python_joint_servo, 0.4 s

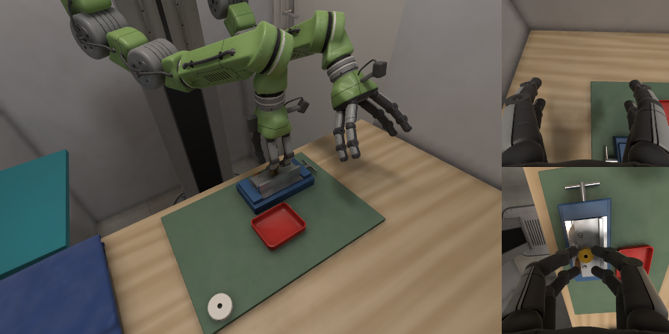R joints -31 5 52 50 129 135 164, 491 47 100, 0 0 -100, 100 -7 0, 19, tips 18 -18 146, 18 17 147, -18 17 147, -18 -17 147. L joints 3 -21 57 76 25 -79 109, 625 220 161, 71 0 -71, 0 -100 0, 126, tips 18 74 147, 18 -74 147, -18 -74 147, -18 74 147. Torso joints 745. Base. Camera 887 -194 494, -68 31 -66, 49 87 -9
right.servo_j([-0.538, 0.081, 0.908, 0.868, 2.254, 2.365, 2.868])
right.gripper.move(0.019)
right.move_thumb(0.018, -0.018, 0.146)
right.move_index(0.018, 0.017, 0.147)
right.move_middle(-0.018, 0.017, 0.147)
right.move_ring(-0.018, -0.017, 0.147)
left.servo_j([0.055, -0.358, 0.993, 1.322, 0.431, -1.384, 1.909])
left.gripper.move(0.126)
left.move_thumb(0.018, 0.074, 0.147)
left.move_index(0.018, -0.074, 0.147)
left.move_middle(-0.018, -0.074, 0.147)
left.move_ring(-0.018, 0.074, 0.147)
torso.move(0.745)
base.move(0.000, 0.000, 0.000)

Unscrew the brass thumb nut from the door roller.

right.servo_j([-0.538, 0.090, 0.850, 0.886, 2.296, 2.304, 2.909])
right.gripper.move(0.007)
right.move_thumb(0.018, -0.013, 0.147)
right.move_index(0.018, 0.011, 0.147)
right.move_middle(-0.018, 0.011, 0.147)
right.move_ring(-0.018, -0.011, 0.147)
